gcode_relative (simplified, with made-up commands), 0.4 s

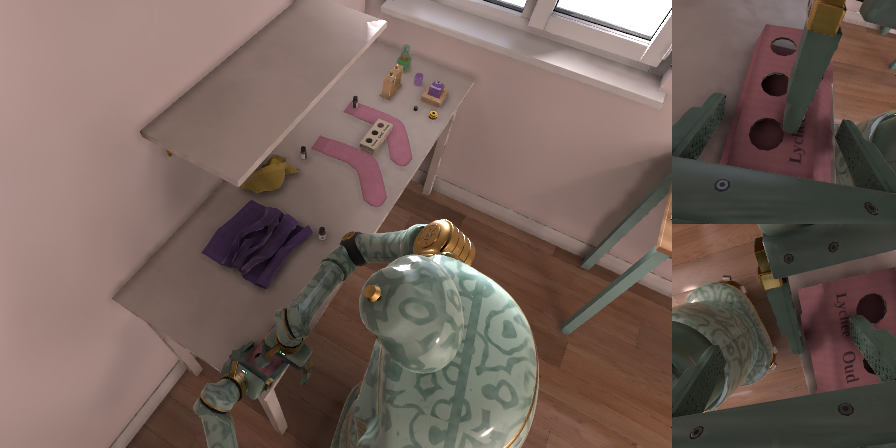R 355 11 46, 6 24 -97, 97 -23 1, 110. L 418 -2 27, -18 -80 -57, -97 23 -1, 98. Base. Camera 143 293 1226, 17 -53 -83, -94 -33 2

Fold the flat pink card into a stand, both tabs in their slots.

T1 G91 G1 X4.1 Y-1.3 Z-0.4 A0.0 B0.0 C0.0 S109.8
T2 G91 G1 X5.8 Y-1.9 Z-4.3 A0.0 B0.1 C0.4 S76.2
